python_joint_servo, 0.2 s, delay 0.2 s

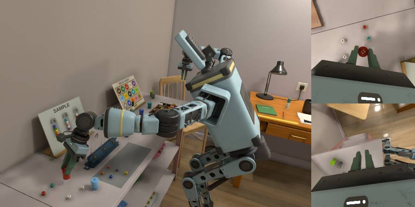R joints 38 113 7 121 115 -88 122, 380 -424 182, 0 -1 -100, -100 2 0, 13. L joints 132 76 -101 55 -105 70 44, 506 790 77, 21 39 -90, 88 -47 0, 28. Torso joints 303. Base. Camera -43 1348 677, 32 -87 -38, -92 -37 8
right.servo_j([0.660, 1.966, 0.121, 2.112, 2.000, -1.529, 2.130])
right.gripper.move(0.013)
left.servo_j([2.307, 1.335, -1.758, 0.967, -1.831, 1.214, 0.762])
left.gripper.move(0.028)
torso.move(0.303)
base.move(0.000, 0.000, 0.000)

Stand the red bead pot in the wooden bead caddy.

left.servo_j([2.425, 1.534, -1.661, 1.433, -1.917, 1.432, 0.794])
left.gripper.move(0.023)
